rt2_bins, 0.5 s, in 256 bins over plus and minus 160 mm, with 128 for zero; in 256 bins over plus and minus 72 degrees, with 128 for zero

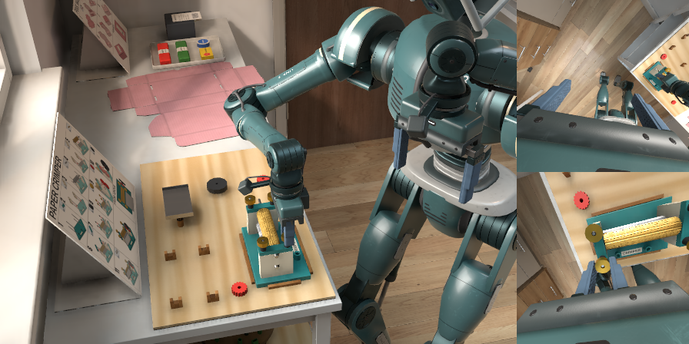R 388 -126 131, 0 0 -100, -50 -86 0, 24. L 405 218 478, 0 0 -100, 0 -100 0, 110. Base. Camera 1103 657 1065, -51 -63 -58, -75 66 -4

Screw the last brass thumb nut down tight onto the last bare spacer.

0 129 128 128 128 128 31 224 128 128 128 128 128 128 0 128 128 128
